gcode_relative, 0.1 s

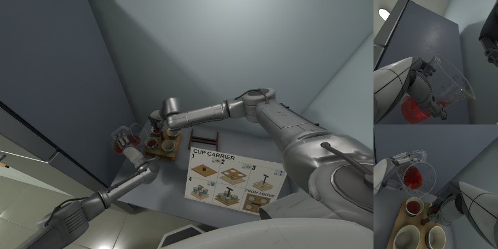R 670 -22 198, -1 0 -100, 78 62 -1, 8, tips 16 34 135, 24 54 134, 6 63 137, -12 66 132. L 677 135 163, 97 6 -23, -16 -55 -82, 104, tips 9 10 133, 25 -113 133, 6 -111 136, -11 -111 131. Base. Head -17 49. Camera 133 -24 825, 63 -19 -75, -29 -96 0

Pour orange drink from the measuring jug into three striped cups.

T1 G91 G1 X1.2 Y1.8 Z-0.1 A-0.1 B0.1 C-7.0 S0.0
T2 G91 G1 X-3.7 Y0.4 Z-1.4 A0.3 B-0.1 C0.4 S90.4
